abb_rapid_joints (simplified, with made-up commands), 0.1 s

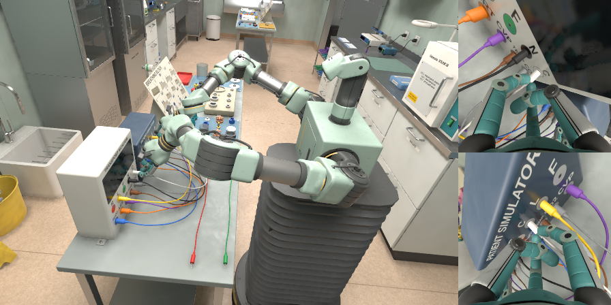R joints 113 26 -122 97 -134 62 68, 667 -141 972, 67 1 -75, -75 0 -67, 19, tips 0 28 102, 9 9 146, -8 9 146. L joints 108 15 -114 88 -135 73 65, 671 50 975, 65 1 -76, 76 1 65, 23, tips 0 -29 103, 9 -12 147, -8 -12 146. Torso joints 308. Base. Camera 357 798 1614, 0 -82 -58, -100 -6 7
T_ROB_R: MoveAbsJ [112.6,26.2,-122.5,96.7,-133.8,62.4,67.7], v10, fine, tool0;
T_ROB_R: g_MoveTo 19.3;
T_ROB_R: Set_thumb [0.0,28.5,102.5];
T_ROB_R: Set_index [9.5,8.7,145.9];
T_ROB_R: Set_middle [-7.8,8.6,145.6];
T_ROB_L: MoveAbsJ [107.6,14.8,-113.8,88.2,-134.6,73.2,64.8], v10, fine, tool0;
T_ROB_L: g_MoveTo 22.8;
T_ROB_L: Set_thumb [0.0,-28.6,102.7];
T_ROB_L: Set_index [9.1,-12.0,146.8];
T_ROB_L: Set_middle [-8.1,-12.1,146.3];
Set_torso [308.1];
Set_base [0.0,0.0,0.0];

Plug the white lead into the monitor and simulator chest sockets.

T_ROB_R: MoveAbsJ [112.3,26.7,-122.7,98.7,-136.6,63.1,70.0], v80, fine, tool0;
T_ROB_R: g_MoveTo 1.3;
T_ROB_R: Set_thumb [0.0,28.6,102.3];
T_ROB_R: Set_index [-3.5,-0.3,138.9];
T_ROB_R: Set_middle [4.5,-0.2,137.9];
T_ROB_L: MoveAbsJ [107.6,15.3,-114.2,90.5,-136.8,73.6,67.2], v100, fine, tool0;
T_ROB_L: g_MoveTo 3.8;
T_ROB_L: Set_thumb [0.0,-28.6,102.8];
T_ROB_L: Set_index [-3.0,-2.3,139.4];
T_ROB_L: Set_middle [3.8,-1.7,139.2];
Set_base [0.2,0.0,0.0];
